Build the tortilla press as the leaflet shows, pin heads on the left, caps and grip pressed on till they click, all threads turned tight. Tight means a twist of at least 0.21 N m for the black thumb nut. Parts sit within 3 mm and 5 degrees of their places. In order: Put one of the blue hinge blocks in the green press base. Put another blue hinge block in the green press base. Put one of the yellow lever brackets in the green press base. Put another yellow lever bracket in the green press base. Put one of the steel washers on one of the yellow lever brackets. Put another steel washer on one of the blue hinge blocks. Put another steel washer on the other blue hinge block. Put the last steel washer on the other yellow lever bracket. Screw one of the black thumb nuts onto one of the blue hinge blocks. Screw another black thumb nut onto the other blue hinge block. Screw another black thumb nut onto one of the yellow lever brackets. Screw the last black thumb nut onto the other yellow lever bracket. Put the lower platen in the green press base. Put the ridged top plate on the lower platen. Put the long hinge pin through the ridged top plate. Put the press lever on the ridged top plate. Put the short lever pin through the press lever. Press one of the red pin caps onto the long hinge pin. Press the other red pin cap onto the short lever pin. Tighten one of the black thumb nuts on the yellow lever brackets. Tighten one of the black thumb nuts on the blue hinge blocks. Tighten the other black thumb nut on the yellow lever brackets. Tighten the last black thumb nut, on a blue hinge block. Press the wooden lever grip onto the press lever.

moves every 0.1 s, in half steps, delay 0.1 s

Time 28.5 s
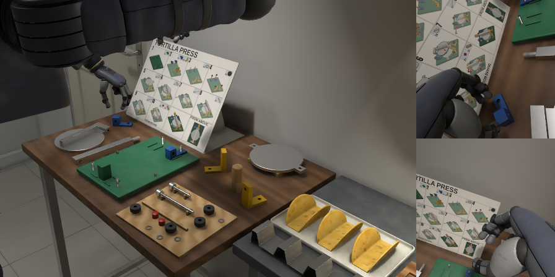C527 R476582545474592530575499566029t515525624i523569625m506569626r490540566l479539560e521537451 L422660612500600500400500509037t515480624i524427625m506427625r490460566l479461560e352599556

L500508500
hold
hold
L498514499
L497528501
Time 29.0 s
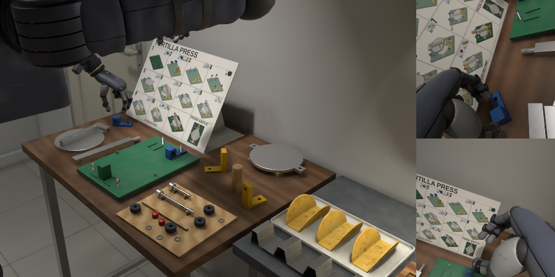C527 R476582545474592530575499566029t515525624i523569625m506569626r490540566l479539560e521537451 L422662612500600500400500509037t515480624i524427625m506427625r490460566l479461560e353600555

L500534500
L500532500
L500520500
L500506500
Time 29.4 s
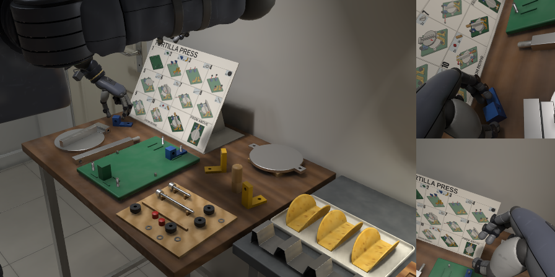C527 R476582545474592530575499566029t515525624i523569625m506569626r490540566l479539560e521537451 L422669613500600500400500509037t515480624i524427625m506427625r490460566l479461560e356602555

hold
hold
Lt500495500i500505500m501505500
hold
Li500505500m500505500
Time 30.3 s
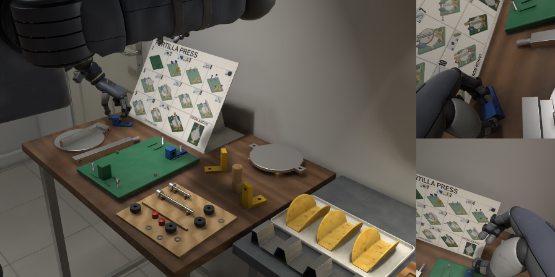C527 R476582545474592530575499566029t515525624i523569625m506569626r490540566l479539560e521537451 L422670613500600500400500509022t515473624i524435626m507435625r490460566l479461560e356602555

Lt500499500i500501500m500501500
Lt500494499i499502499m500502499r500500498l500500499
Lt501489497i499504498m500503498r500500497l500500497
L504488495t501488496i499505498m499505497l501500497
L508462488500498500500t501488497i499507499m499506498r500500497
L523446469500486500500i499507498r500500497l501499497
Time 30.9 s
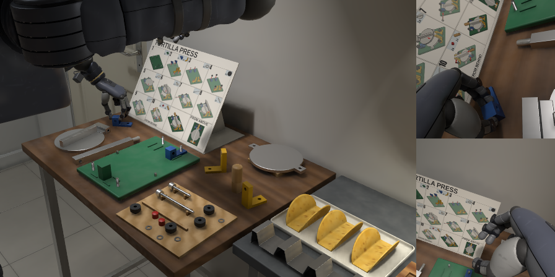C527 R476582545474592530575499566029t515525624i523569625m506569626r490540566l479539560e521537451 L422669612500600500400500509020t515471624i524436625m507436625r490460564l479461558e356602555

L543448438500470500500
L557458415500460500500r500500497
L564468407498458499500r500500497l500500498
L568476407498458499500e504540449
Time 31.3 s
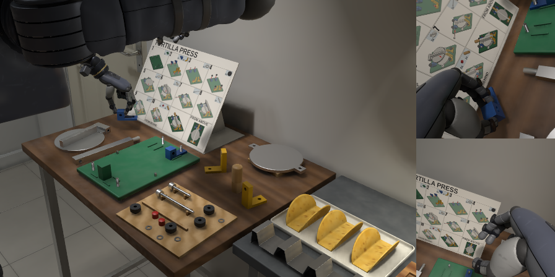C527 R476582545474592530575499566029t515525624i523569625m506569626r490540566l479539560e521537451 L430659601499600501400499490019t515472624i523437625m506437625r490460561l479460555e347602550

L570482409498456499500r500499497l500500498e525554437
L568486408501454498500
L568490408500454500500
L565492412500456500500r499499499l500499499
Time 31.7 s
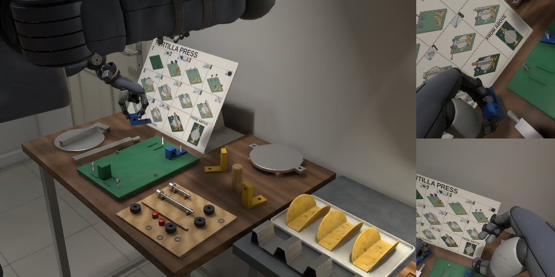C527 R476582545474592530575499566029t515525624i523569625m506569626r490540566l479539560e521537451 L445655581500600500409500460019t515472624i523437625m506437625r490459558l479460553e351612537

L560494421500458500500
L546502435500464500500
L534510454502474501500r500498499l500499499
L519512473502486501500
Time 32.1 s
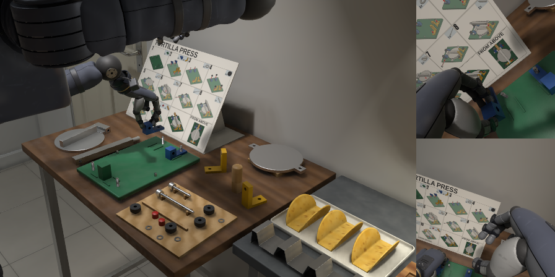C527 R476582545474592530575499566029t515525624i523569625m506569626r490540566l479539560e521537451 L457654564500600499425500434019t515472624i523437625m506437625r490459557l478459552e365623520

L508506490500494500500
hold
hold
L500500500
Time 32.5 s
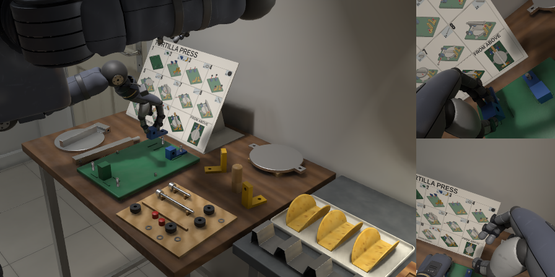C527 R476582545474592530575499566029t515525624i523569625m506569626r490540566l479539560e521537451 L460655560500600500430500429019t515472624i523437625m506437625r490457556l478458551e369624515

L500502500
L502506501502500501500
L501510503504500501500
L499512502
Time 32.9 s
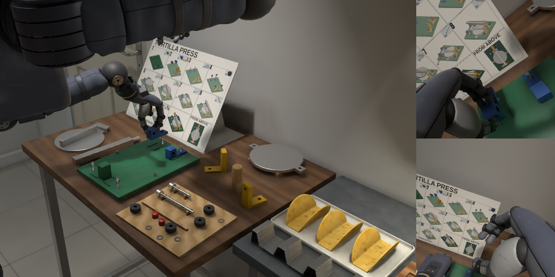C527 R476582545474592530575499566029t515525624i523569625m506569626r490540566l479539560e521537451 L460656561500600500430500429019t515472624i523437625m506437625r490457556l478458551e369624515

L498512499
L501512498
L501510498
L500508500t500488497i499505499
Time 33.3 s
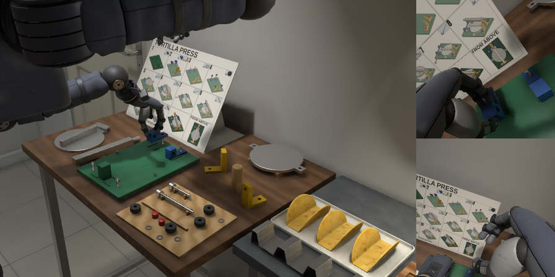C527 R476582545474592530575499566029t515525624i523569625m506569626r490540566l479539560e521537451 L460659561500600502430501429019t515472624i523437625m506437625r490457556l478458551e368624514

hold
hold
hold
L501502498501500503500
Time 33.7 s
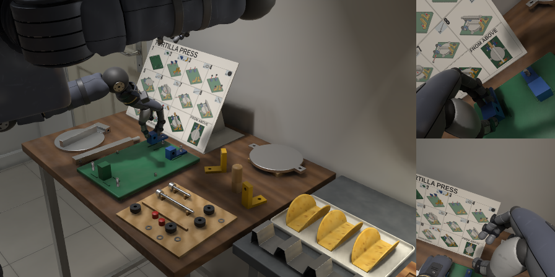C527 R476582545474592530575499566029t515525624i523569625m506569626r490540566l479539560e521537451 L460660561500600502430501429019t515471624i523437626m506437626r490457556l478458551e368624514

L501506496506500506500e504500506
L504510495510500509500e503498509
L504510495510500509500e505498512
L503510497510500509500e505500510
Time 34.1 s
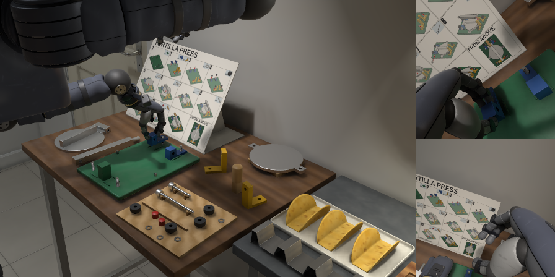C527 R476582545474592530575499566029t515525624i523569625m506569626r490540566l479539560e521537451 L460661560496600505430501429019t515471624i523437626m506437626r490457556l478458551e369624515

L503512497508500507500e505500504
L501510498505500504500
L501508498
L501504496
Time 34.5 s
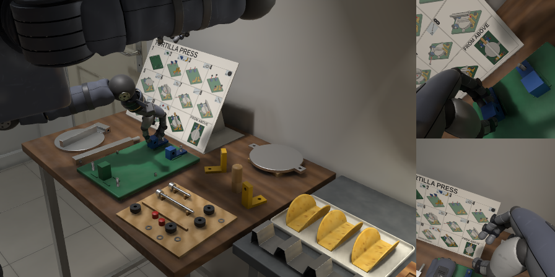C527 R476582545474592530575499566029t515525624i523569625m506569626r490540566l479539560e521537451 L460664560491599511430501429019t514471624i523437626m506437626r490457556l478458551e370624516

L500502500494500494500
L497502503487500487500
L494502506485500487500
L494502504490500491500
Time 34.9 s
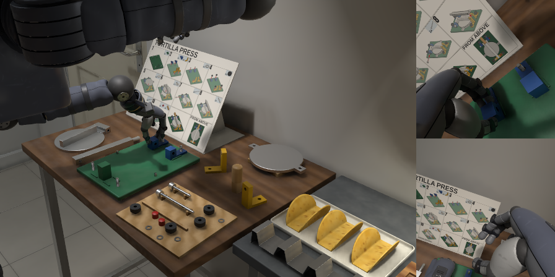C527 R476582545474592530575499566029t515525624i523569625m506569626r490540566l479539560e521537451 L460665560495600507430501429019t514471624i523437626m506437626r490457556l478458551e369624516

L497502503496500494500
hold
L498502499
hold
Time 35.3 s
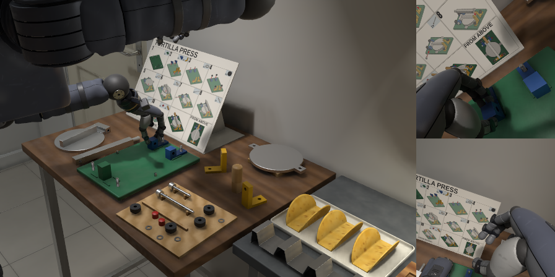C527 R476582545474592530575499566029t515525624i523569625m506569626r490540566l479539560e521537451 L460665561500600502430501429019t514471624i523437626m506437626r490457556l478458551e366623517

Lt500489497i500506498
R516506497496504499500 Lt500495499i500503499m500503499
R539518490493512496500 L500500500t500501500i500499500m500499500
R562538484490522492500 Lt500502500i499498500m500498500
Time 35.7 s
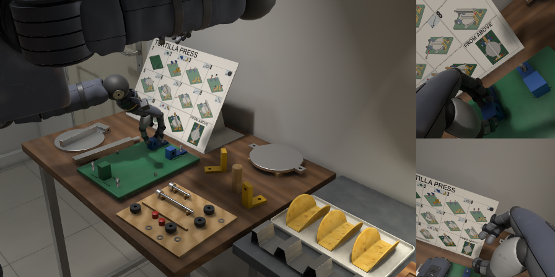C527 R478583545476592529576499565029t515525624i523569625m506569626r490540566l479539560e521537451 L460665561500600502430501429020t514472624i524437625m506436626r490457556l478458551e366623517

R576560481485530489500 Lt500503500i499497500m500497500
R580576482479536487500e494512513 Lt500503500i500496500m500496500
R575584484478536489500e489516522 Li500496500m500496500
R565590488480534489500 L499490502t500501500r500501502l500501501
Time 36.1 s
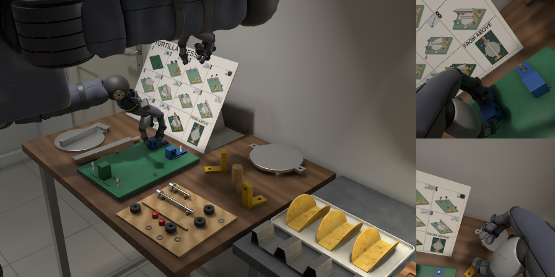C527 R495597540489597522589500546029t515525624i523569625m506569626r490540566l479539560e521540450 L460665560499600502430501429027t514475624i523433626m506433626r490457556l478458551e366624517

R559598488480532491500 L499476502t501500500i501499500r500502506l501502505
R550602489481528494500 L501464503500504500500r500502504l500502504
R545606490483526494500e479550527 L501456504500508500500r500503505l501501506
R539610492487522496500e474554529 L501454511500514500500r500502503
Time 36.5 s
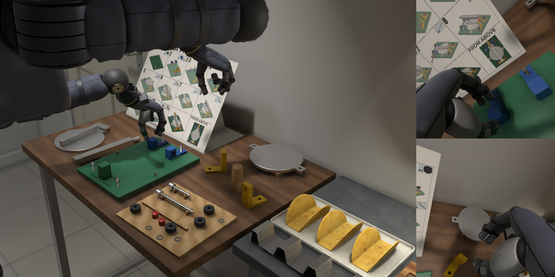C527 R507618537498600509597500525029t515525624i523569625m506569626r490540566l479539560e518549455 L460660561500600502429501430029t515475624i524431626m506431626r490459561l478460555e366624518

R529612495489518496500e470560526 L501460515498522499500r500501503l501501504
R518610495490514499500e470562522 L500468519498526499500r500500502l500500502
R513598498494510498500e471556518 L502472520498528499500l500500501
R509580499e475548513 L502478520498528499500r500499501
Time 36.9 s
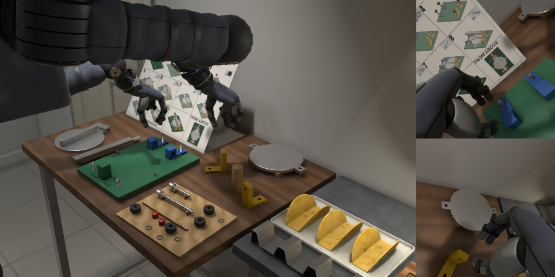C527 R513642536500600500599500512029t515525624i523569625m506569626r490540566l479539560e512561461 L460651564500600502418501442029t515475624i524431626m506431626r490461564l479461559e365620527

R503560499500502500500e481534506 L502482520500526500500r500499501
R501536498 L502484520500526500500r500499501
R499516497 L502486520497528501500
R500502500 L501486521498526499500r500500501
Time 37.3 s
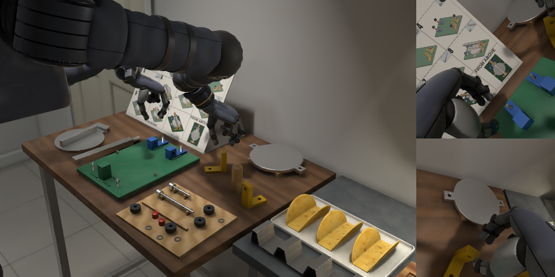C527 R514654536500600500599500510029t515525624i523569625m506569626r490540566l479539560e508569463 L461648568500600501408500460029t515475624i524431626m506431626r490460565l479461559e363616537

L504490520498524499500
L503494518500518500500
L501494515500512500500
L499498508500506500500
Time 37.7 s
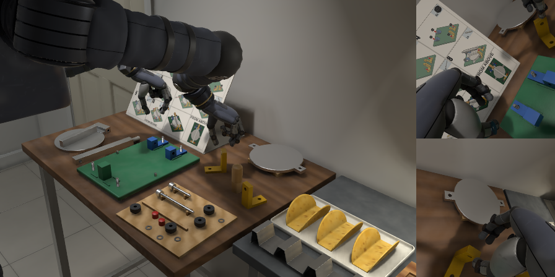C527 R514654536500600500599500510029t515525624i523569625m506569626r490540566l479539560e508569463 L461646573500600500403500475029t515475624i524431626m506431626r490460566l479461559e363612544

L501498504500502500500
L500500500
hold
hold
hold
